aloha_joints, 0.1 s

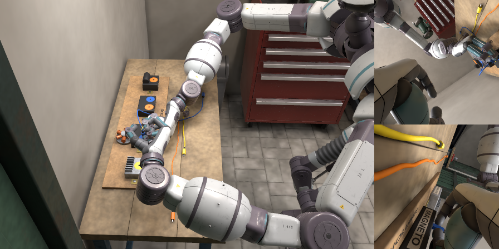R joints 108 31 -104 98 -33 -18 35, 843 116 61, 93 25 -25, -26 97 1, 0, tips 24 42 133, 27 70 137, 9 56 78. L joints 75 51 -35 82 -30 68 10, 825 247 254, 69 -72 9, 72 69 0, 10, tips 24 -36 133, 26 -80 135, 8 -54 93. Torso joints 419. Base. Camera 657 1020 972, 1 -73 -68, -100 -3 1
[1.310, 0.885, -0.606, 1.433, -0.520, 1.183, 0.167, 0.09, 0.024, -0.036, 0.133, 0.026, -0.080, 0.135, 0.008, -0.054, 0.093, 1.887, 0.543, -1.824, 1.707, -0.578, -0.312, 0.606, 0.00, 0.024, 0.042, 0.133, 0.027, 0.070, 0.137, 0.009, 0.056, 0.078, 0.419, 0.000, 0.000, 0.000]

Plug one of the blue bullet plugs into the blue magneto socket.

[1.311, 0.884, -0.607, 1.432, -0.520, 1.183, 0.167, 0.09, 0.024, -0.036, 0.134, 0.026, -0.080, 0.136, 0.008, -0.054, 0.093, 1.885, 0.543, -1.822, 1.704, -0.581, -0.310, 0.606, 0.09, 0.024, 0.034, 0.133, 0.025, 0.081, 0.136, 0.009, 0.055, 0.084, 0.419, 0.000, 0.000, 0.000]
